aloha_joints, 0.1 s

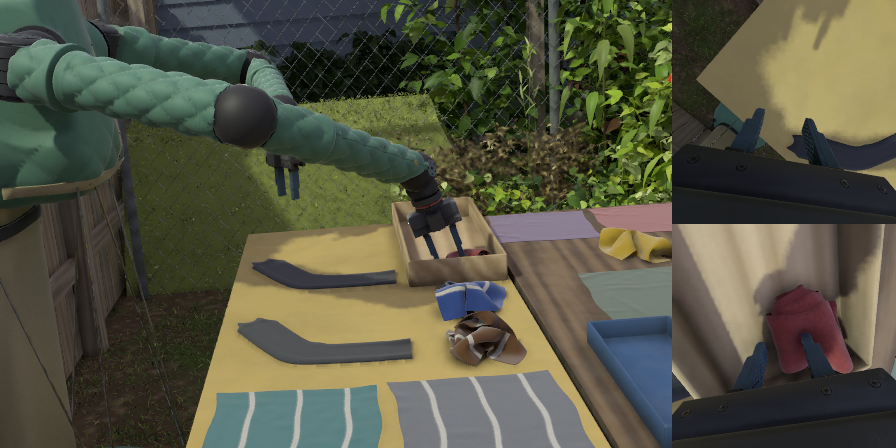R joints 80 28 -107 78 69 -56 -33, 942 -123 43, 31 2 -95, 95 5 31, 44. L joints 71 52 -92 129 70 -85 118, 560 169 141, 0 1 -100, 64 -77 -1, 50. Torso joints 788. Base. Camera 821 -2072 679, -6 96 -27, 100 4 -8
[1.241, 0.905, -1.608, 2.247, 1.218, -1.475, 2.061, 0.45, 1.401, 0.492, -1.862, 1.361, 1.204, -0.983, -0.578, 0.40, 0.788, 0.000, 0.000, 0.000]

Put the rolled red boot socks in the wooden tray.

[1.235, 0.889, -1.611, 2.250, 1.204, -1.475, 2.071, 0.42, 1.429, 0.506, -1.842, 1.388, 1.269, -1.048, -0.611, 0.40, 0.788, 0.000, 0.000, 0.000]
